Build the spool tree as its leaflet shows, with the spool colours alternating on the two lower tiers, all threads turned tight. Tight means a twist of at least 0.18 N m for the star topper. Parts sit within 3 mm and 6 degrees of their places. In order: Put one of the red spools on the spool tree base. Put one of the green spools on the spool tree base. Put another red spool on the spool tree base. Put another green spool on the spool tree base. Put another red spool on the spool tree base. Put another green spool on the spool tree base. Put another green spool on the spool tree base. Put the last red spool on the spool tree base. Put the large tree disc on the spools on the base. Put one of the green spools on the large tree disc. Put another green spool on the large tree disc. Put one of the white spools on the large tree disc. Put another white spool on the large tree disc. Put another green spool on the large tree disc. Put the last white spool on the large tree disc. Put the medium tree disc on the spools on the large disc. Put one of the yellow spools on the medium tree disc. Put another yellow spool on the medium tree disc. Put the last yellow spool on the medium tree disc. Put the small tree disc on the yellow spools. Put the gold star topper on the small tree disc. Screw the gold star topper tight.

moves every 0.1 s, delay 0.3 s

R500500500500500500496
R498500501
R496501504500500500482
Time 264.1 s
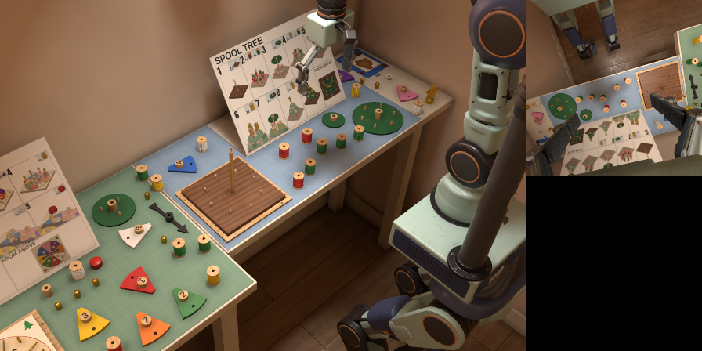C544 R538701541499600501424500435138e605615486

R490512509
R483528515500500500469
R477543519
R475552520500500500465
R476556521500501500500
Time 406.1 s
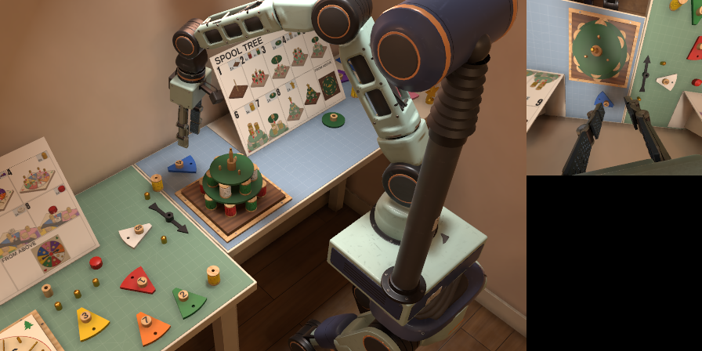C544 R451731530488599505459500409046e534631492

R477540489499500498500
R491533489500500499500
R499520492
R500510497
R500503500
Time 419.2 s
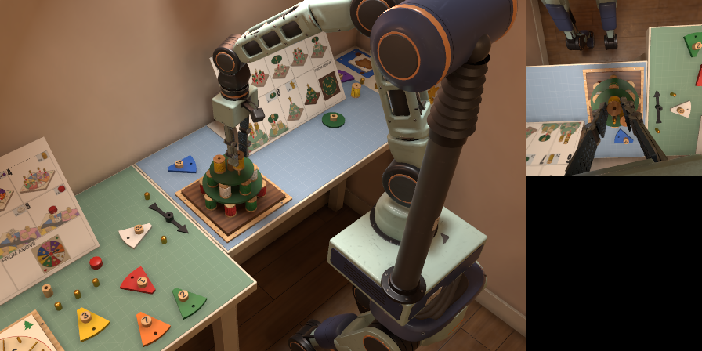C544 R485735513500600500442500419029e552619480

R500507500
R500504500
hold
hold
R501501500500500500517
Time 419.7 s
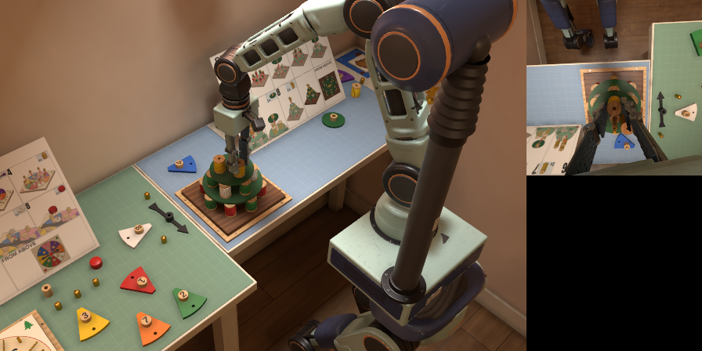C544 R486741513500600500442500419029e550620482

hold
R500500500
R499498500
R499492500
R501485501
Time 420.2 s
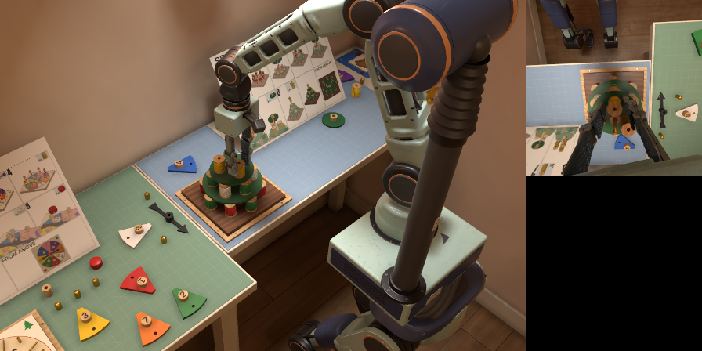C544 R486742513500600500442500419045e550620482

R506482505
R512482511
R524484522
R535486533500499500500
R541491539
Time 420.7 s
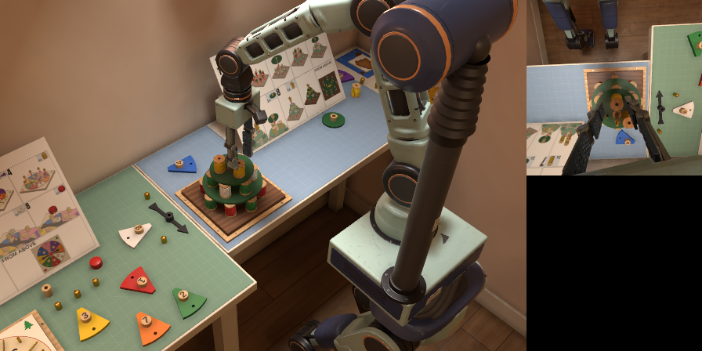C544 R487735514500600500442500419046e553619480

R542494543500499500500
R541497545
R541499545500499499500
R541501546500498499500
R539503545
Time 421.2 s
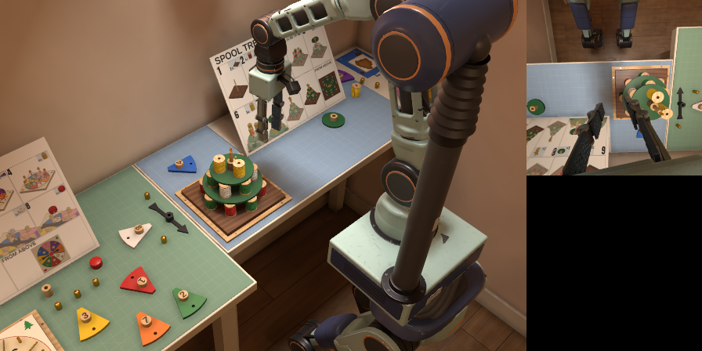C544 R507730534499600500443499418046e562617480

R538505546501498500500
R538506548
R538507549501498500500
R537509548
R536510548501498499500
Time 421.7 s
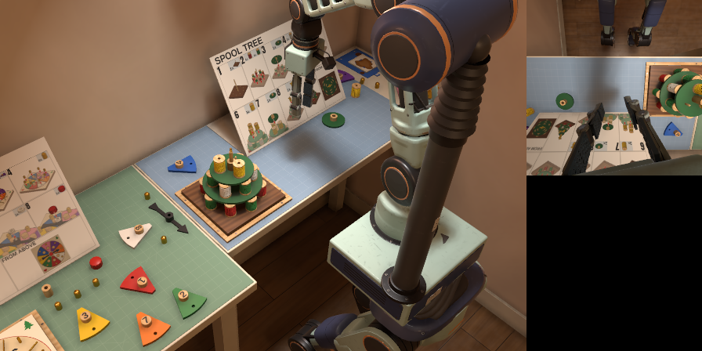C544 R529731560499600499446499416046e563619489

R534511548
R534513550501499500500
R533514550501498500500
R532515550501498500500
R531517550501499500500
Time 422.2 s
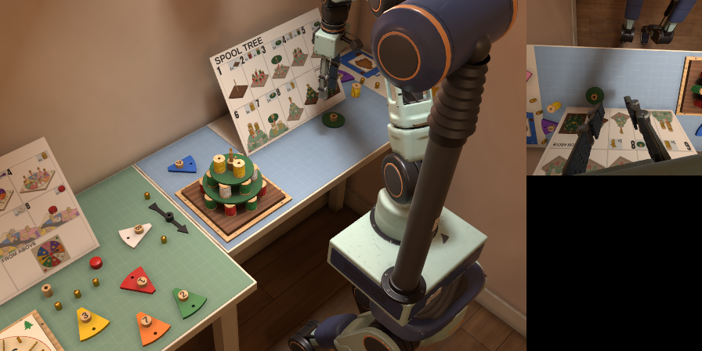C544 R548736586500600499448500414046e564627507

R530519550501499500500
R529520550
R527522549501499500500
R524523546
R518522537
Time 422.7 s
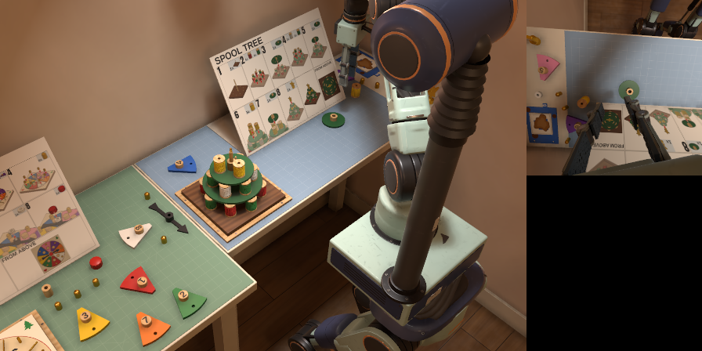C544 R566745614500600499451499413046e569644530

R511518525502500500500
R504512513
R500507505
R499503501
hold
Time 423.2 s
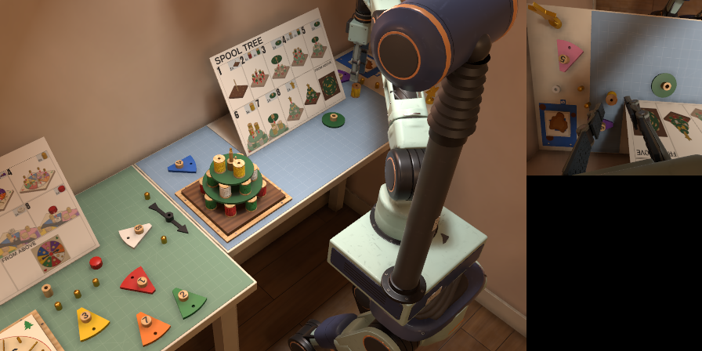C544 R576756633500600499452499412046e575670546

hold
R500507500
R500515501
R501522501
R501524500
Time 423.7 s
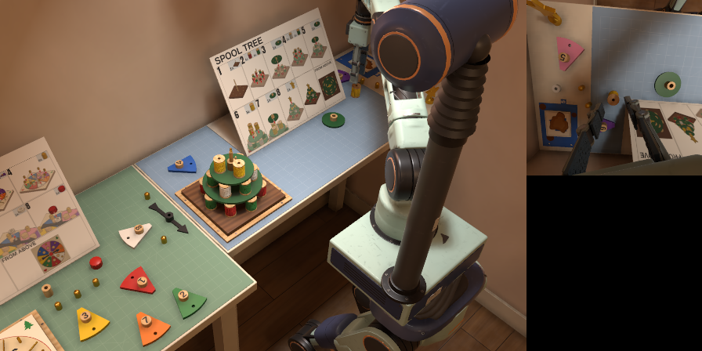C544 R576757633500600500452500413046e575671547

R501520499
R500513500
R500505501
hold
R500500500
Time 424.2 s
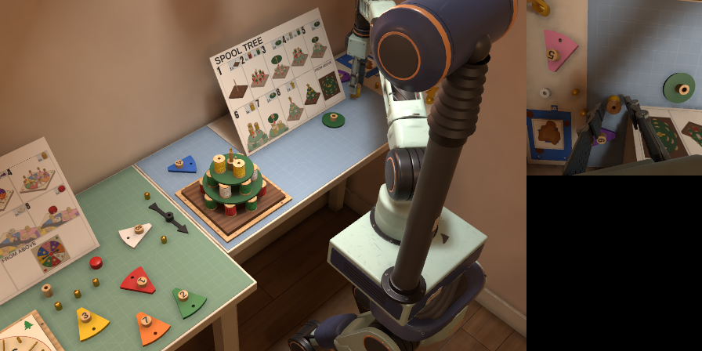C544 R577768633500600500452500413046e576675548

hold
R500500500500500500478
hold
R500500500500499500500
hold
R500499500500500500500
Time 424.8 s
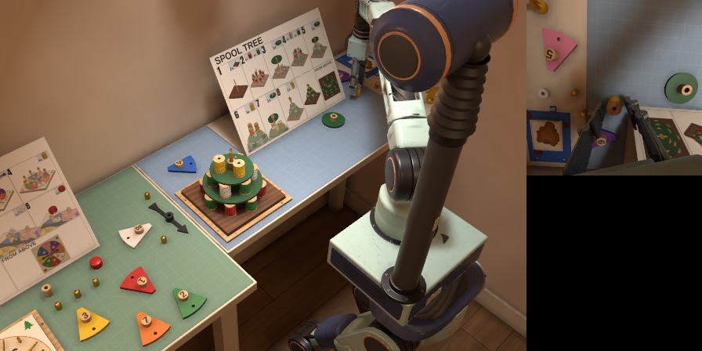C544 R577769634500600500452500413040e576676549

R500492500
R499483499500501500493
R493469493500502500504
R486461484499503500500
R477459474500506500500
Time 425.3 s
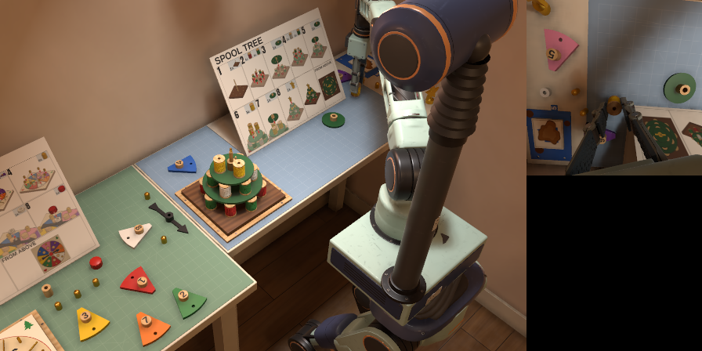C544 R577767634500600500452500412029e576675548

R470465465499509500500
R466471461499511499500
R464476460499512499500
R463478458499513500500
R464480458499514500500
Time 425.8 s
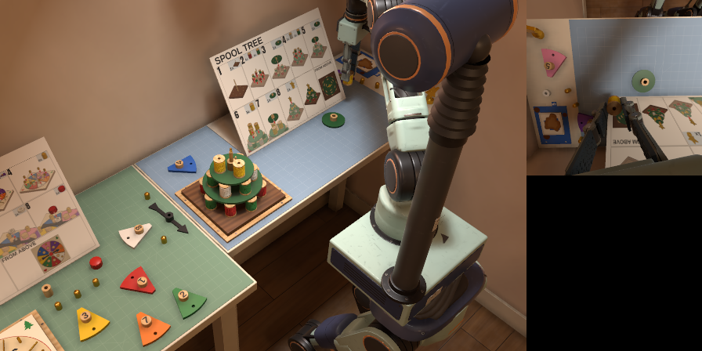C544 R565747621500600501442501418029e570655538

R464482459499515500500
R463484459498516500500
R462485458498516500500
R463486458499516500500
R462487458499516500500
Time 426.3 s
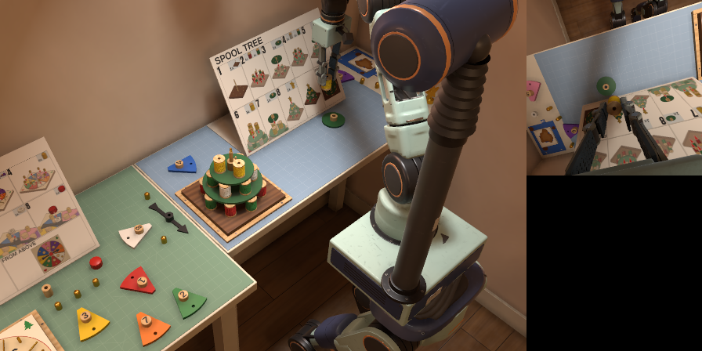C544 R546736598500600501423501436029e561635519

R463487458499516500500
R463488458499516500500
R463488458499516500500
R462489457499516500500
R461490457500515500500
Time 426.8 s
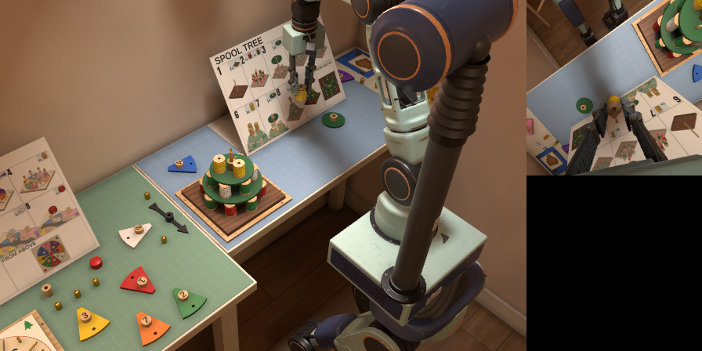C544 R525729575500600501407500463029e556625501

R461490457500514500500
R461490457499513500500
R461492456499511500500
R462493456499510500500
R464495458500508500500
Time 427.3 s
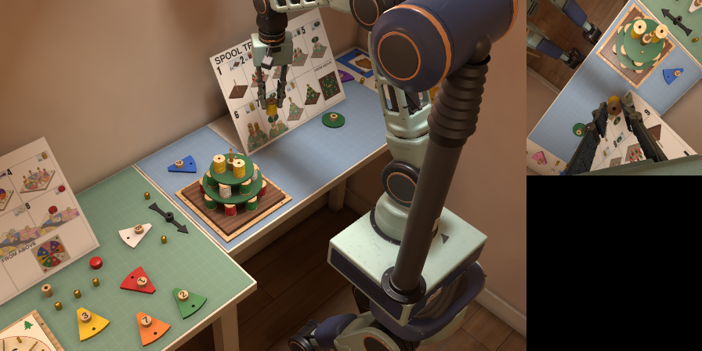C544 R504723551500600501400500490029e554620487

R468498464500506500500
R477502475
R486505486
R494505494
R499505498
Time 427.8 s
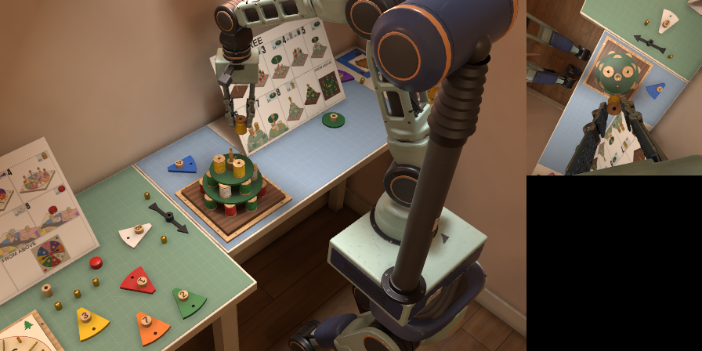C544 R485721529501600500400501505029e551620479

hold
R500502501
R500501501
hold
hold
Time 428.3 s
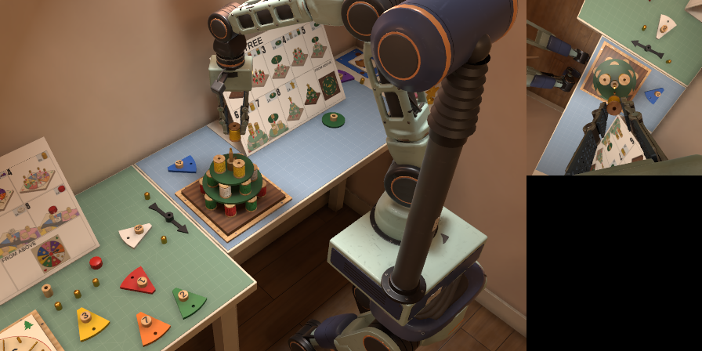C544 R483723526500600500400500505029e549620479

R500507500
R500515499
R500525499
R499529499
R500527499
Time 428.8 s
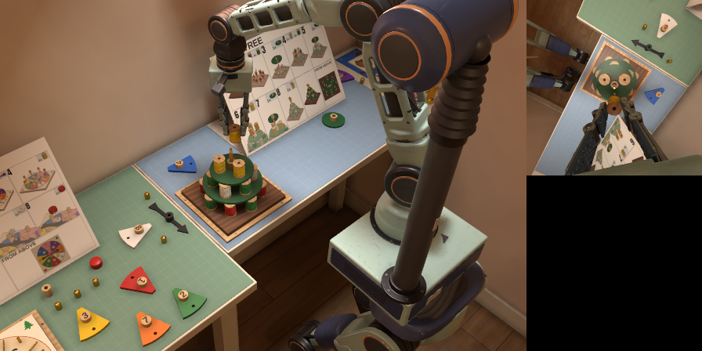C544 R483725526500600500400500505029e549620480

R500519499
R501513499
R500511500
R500509500
R500507500e495502498
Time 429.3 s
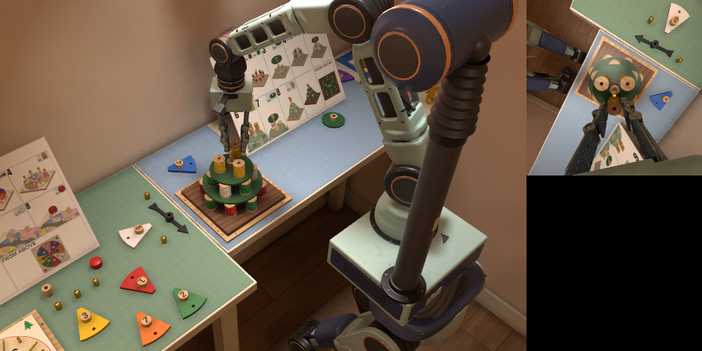C544 R483738526500600500400500505029e544623482

R500504500
hold
hold
R500500500500500500517
hold
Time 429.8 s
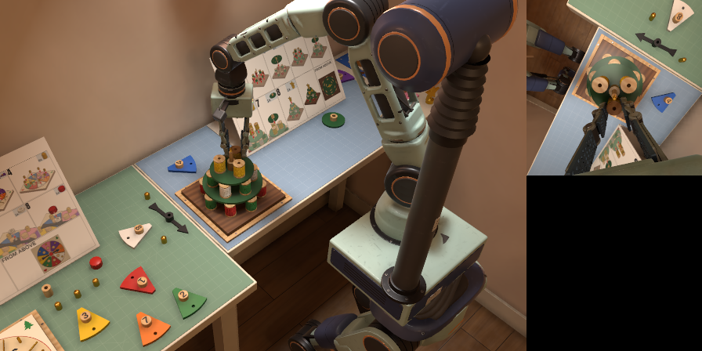C544 R483742526500600500400500505029e542624482

hold
R500499500
R500492500
R501483502500500500495
R507479508
R516479516500499500495
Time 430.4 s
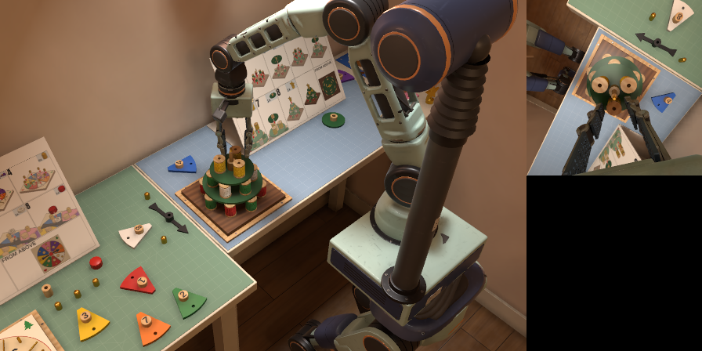C544 R483742526500600500400500505046e542624482

R529483529500497500500
R539489540500495500500
R544497545499494500500
R545502545499493500500
R545507545500492500500
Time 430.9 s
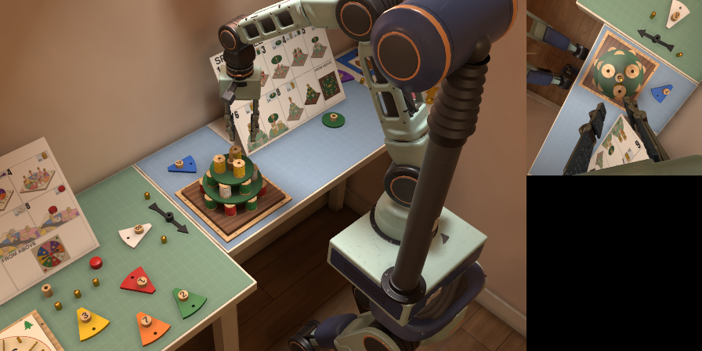C544 R490732533500600500400500503040e548621482

R544510545501492500500
R544514545500492500500
R543516544500491500500
R543519544501491500500
R542521542501492500500
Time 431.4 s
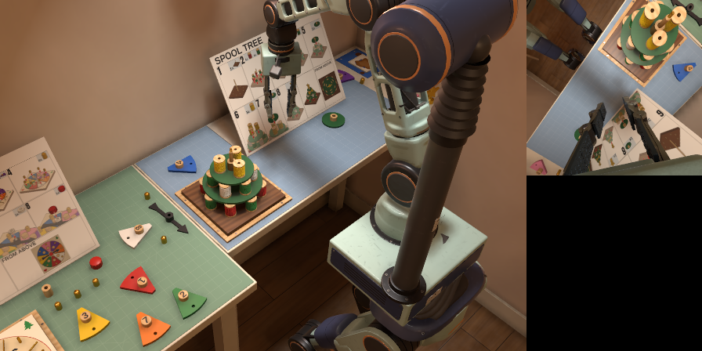C544 R514733558500600500401499490040e553622491

R542524542501492499500
R541526542501493500500
R540530541501494500500
R537531537501495500500
R528530529501497500500
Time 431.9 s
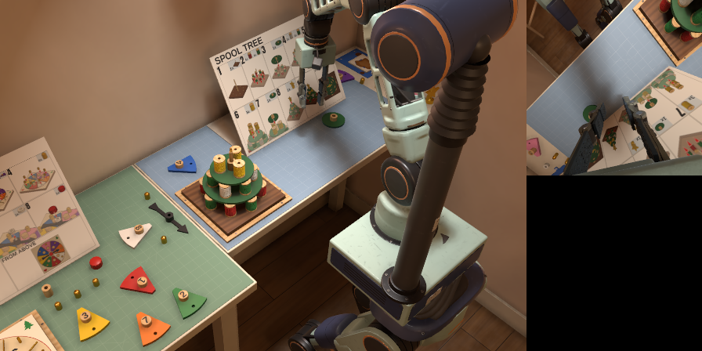C544 R538744582500600499403500474040e555630509

R519524519501498500500
R509515509
R502508504
R500504500
hold
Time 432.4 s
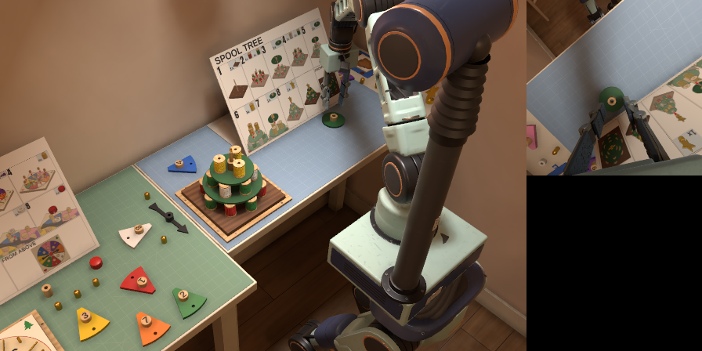C544 R555760600500600499406499466040e560643527

R500500500
hold
hold
hold
R499506500
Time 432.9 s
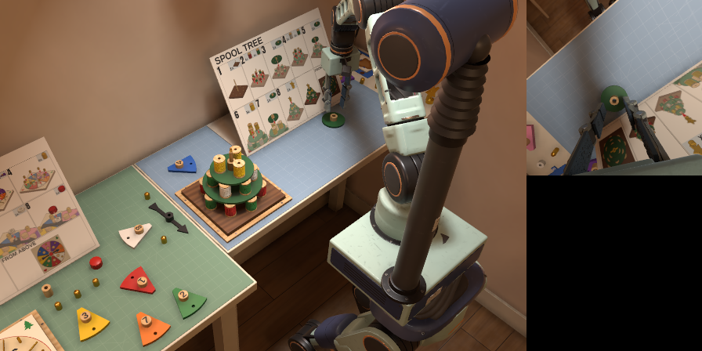C544 R556762601500600500406500466040e561644528

R499512500
R500518500
R501520500
R500516501
R500510500
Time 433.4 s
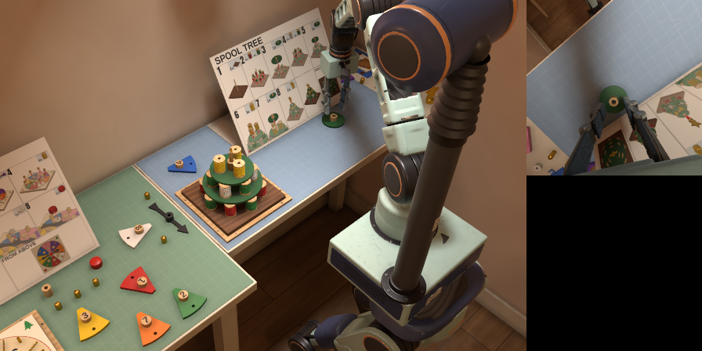C544 R555765601500600500406500466040e560645529

R500504500
hold
hold
hold
R499500500500500500474
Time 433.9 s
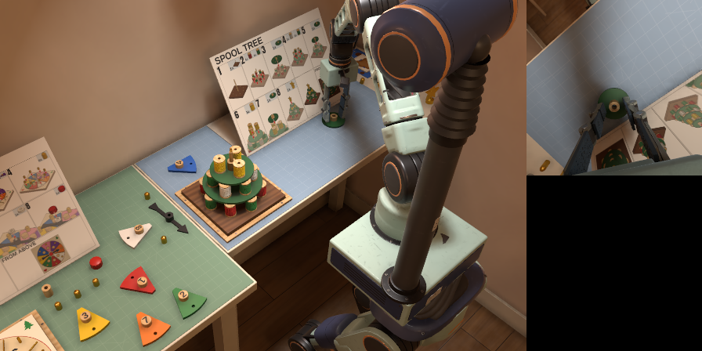C544 R556772601500600500406500466040e560648531

hold
R500500501
hold
hold
R500499499
R500492499500500500493
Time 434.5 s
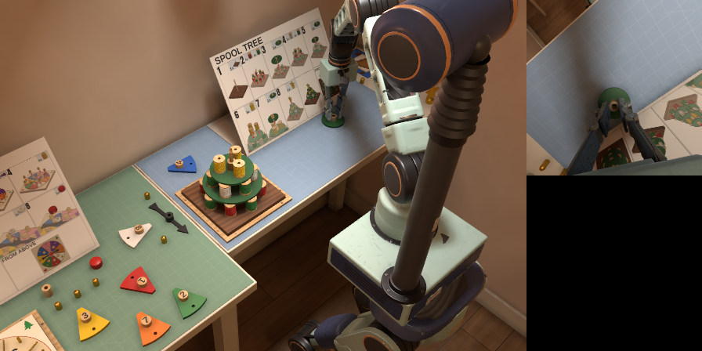C544 R556771601500600500406500466020e560649531

R499485499
R494478495
R488475487
R479470477
R470469467500501499500
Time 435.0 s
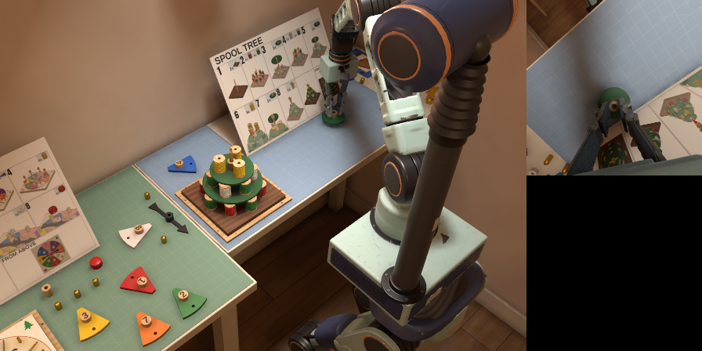C544 R555767601500600500406500466020e560647530

R466470463
R464472462
R463473461
R463474460
R463475460
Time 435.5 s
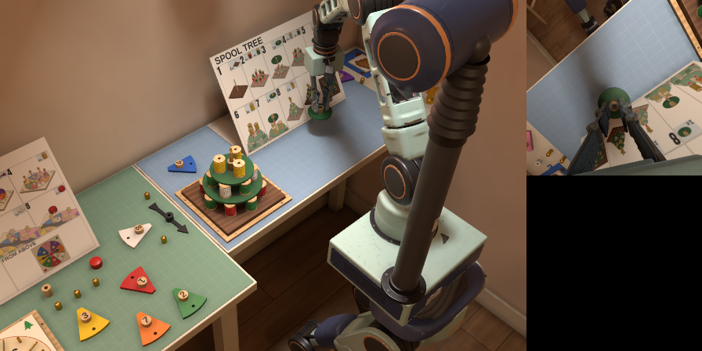C544 R541751585500600501406501467020e556634515

R463476460
R462476460
R462477460
R462477460
R462478459
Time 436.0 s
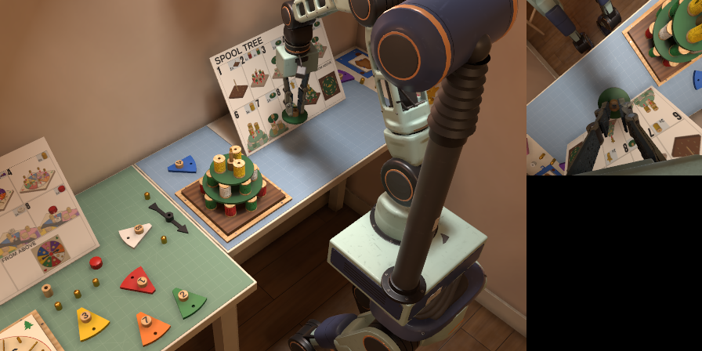C544 R521737563500600501406500467020e554624496

R462479459
R462481460
R464484462
R469488467
R479496477
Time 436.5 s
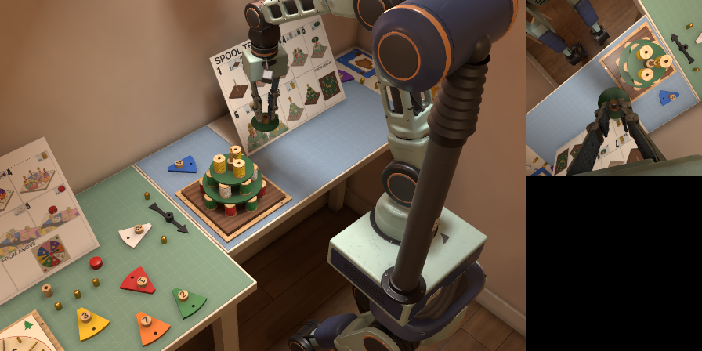C544 R500725541500600500406500467020e555619484

R488502488
R495505495
R499504499500499500500
R500503500
R500502500500500500500
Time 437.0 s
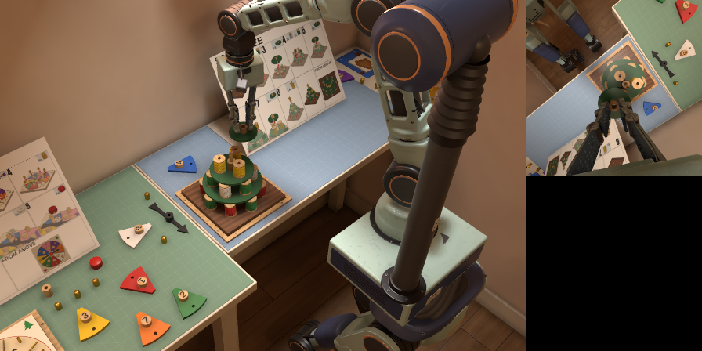C544 R488722527500600500406500467020e553619479

hold
hold
hold
R495500494
R489500488
R486501485
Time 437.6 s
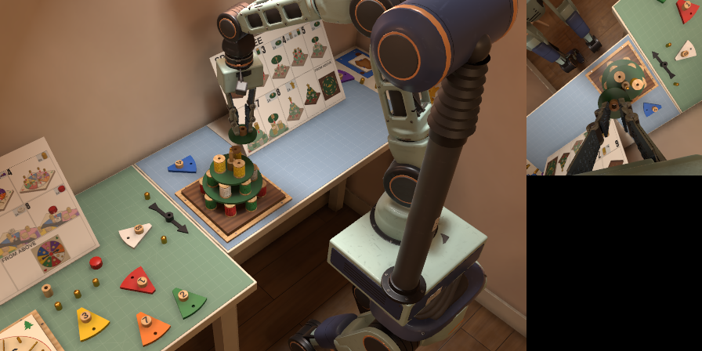C544 R488723527500600500406500466020e553619479

R486502485
R489503488
R492505492
R496508496
R499510499
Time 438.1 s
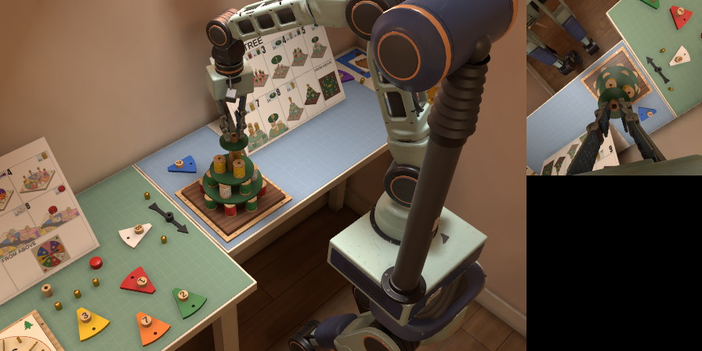C544 R482724521500600500406500466020e551619479

R501511500
R501511500
R500511500
R500511500
R500510500
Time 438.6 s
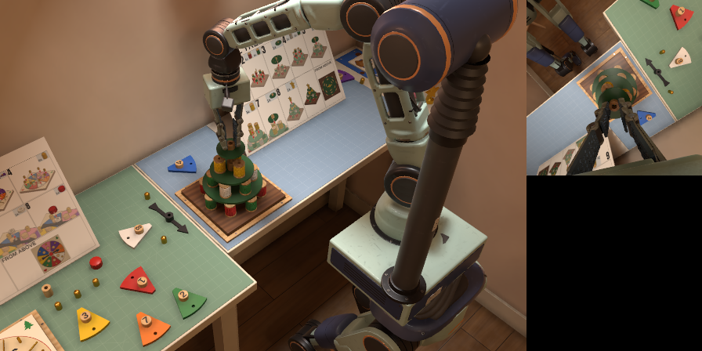C544 R481729519500600500406500466020e548620479

R500508500
R500505500
hold
hold
hold
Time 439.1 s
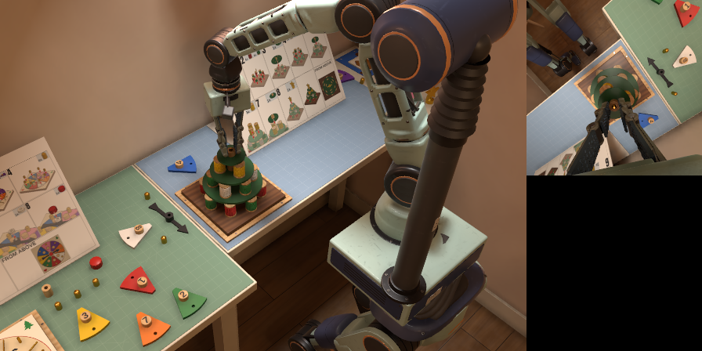C544 R480734519500600500406500466020e546621480

R500500500500500500518
hold
hold
R500498500500500500503
R500491500
R500483499500500500493
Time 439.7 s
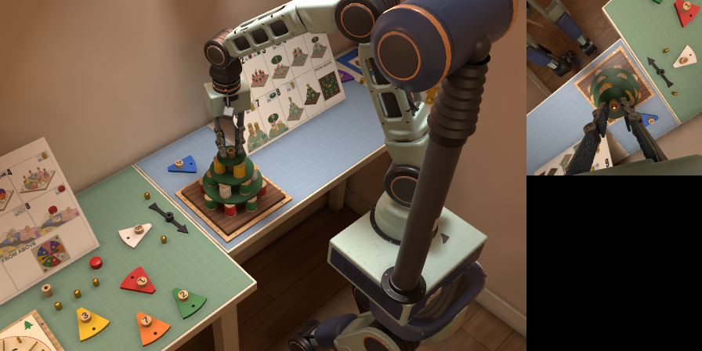C544 R480734519500600500406500466034e546621480

R500474495500501500500
R502470493500502500500
R514478497500503500500
R529492506500504499500
R542502517500507499500
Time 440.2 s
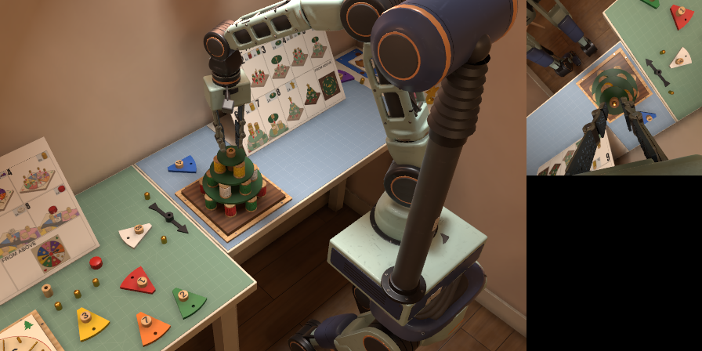C544 R481727518500600500406500467030e549620478

R549507526500509500500
R553509530500510500500
R552510531500512500500
R552510532500513499500
R551509533500513499500
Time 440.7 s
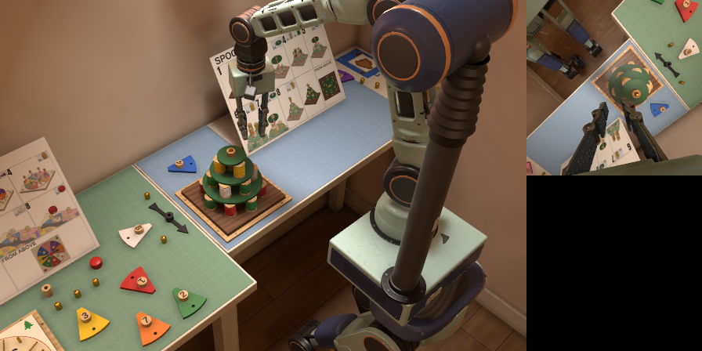C544 R497723524500600500403500477030e561616475

R549508533500514499500
R549509533500515499500
R549509534500515499500
R548509534501515500500
R548508535501516500500
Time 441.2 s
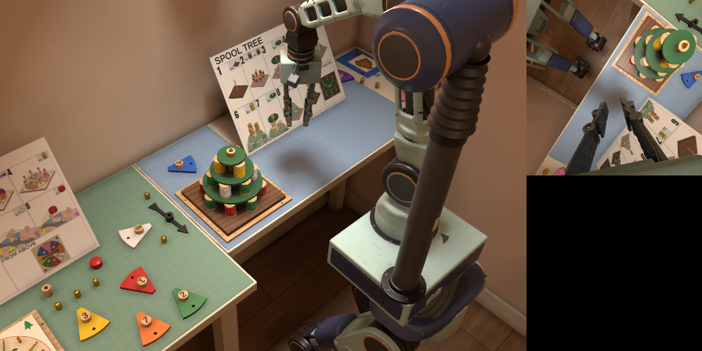C544 R526728542500600500400500501030e566615477

R548508534501516499500
R548508535501516499500
R548508535500516499500
R548508535500516499500
R548509536501516499500
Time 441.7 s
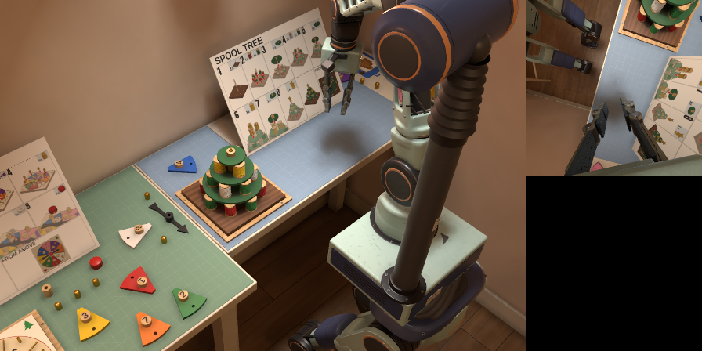C544 R552733561499600500405500530030e566618487

R548508536501516500500e500516534
R548508536501516500500
R547508536501514499500
R548508536501514499500
R548508537501513500500
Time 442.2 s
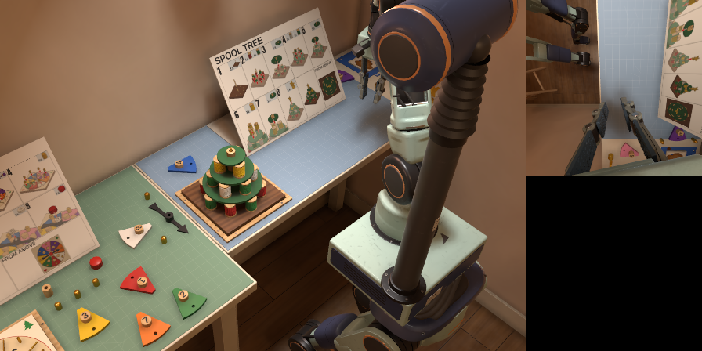C544 R579737581500600499418500558030e565625506

R549509538501513500500
R549509538501512499500
R549509538501510499500
R548509538502509500500
R547510537502508500500
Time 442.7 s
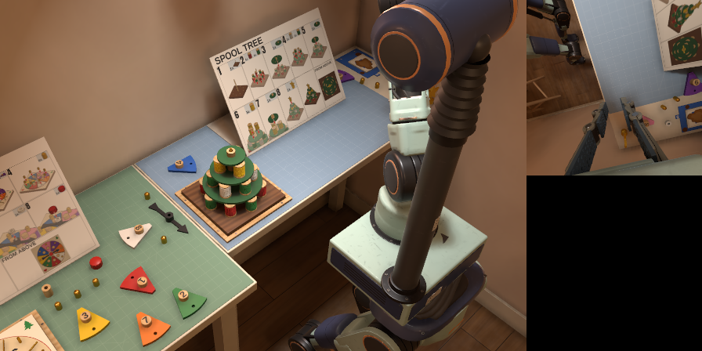C544 R605742601499600499436501577030e573640527

R538509530501505499500
R528508523501502499500
R517506515
R510506508
R504504504501500500500
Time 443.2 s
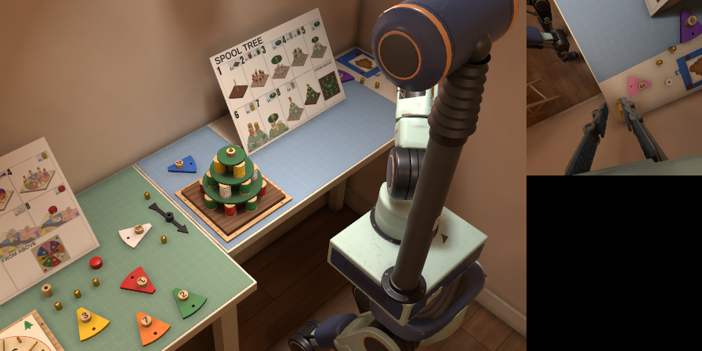C544 R630747620500600499449501586030e591664543

R501503502
R500502501
hold
hold
hold
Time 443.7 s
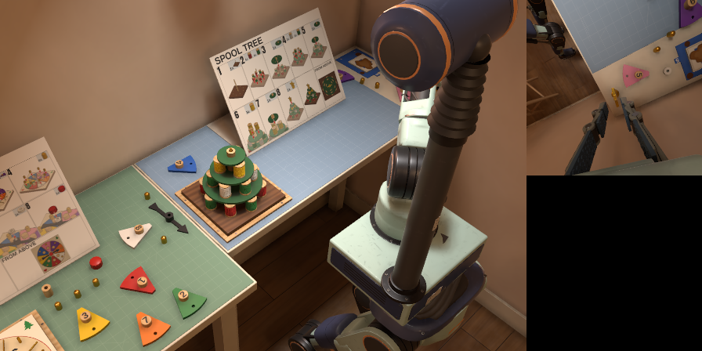C544 R636749625500600500449500586030e598673546

R500510501
R500521502
R501531502
R501534500
R501529500
